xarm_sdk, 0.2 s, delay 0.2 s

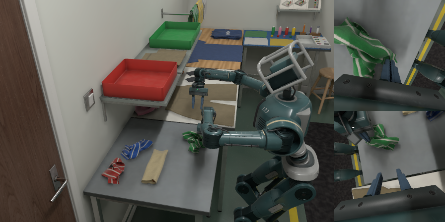R 496 -199 151, 0 42 -91, 100 0 0, 39. L 409 -3 27, -1 1 -100, -100 -1 1, 2. Base. Camera 267 1436 1095, 22 -83 -51, -97 -24 -3
right.set_servo_cartesian([495.8, -198.6, 150.7, 180.0, -25.0, 90.0])
right.set_gripper_position(303)
left.set_servo_cartesian([408.8, -2.6, 27.4, 179.7, 0.4, -89.7])
left.set_gripper_position(16)
base.move(0.0, 0.0, 0.0)

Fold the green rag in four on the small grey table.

right.set_servo_cartesian([495.7, -198.5, 151.0, 180.0, -25.0, 90.0])
left.set_servo_cartesian([421.4, 10.1, 76.9, 179.5, -1.2, -89.7])
left.set_gripper_position(0)
base.move(0.0, 0.2, 0.0)
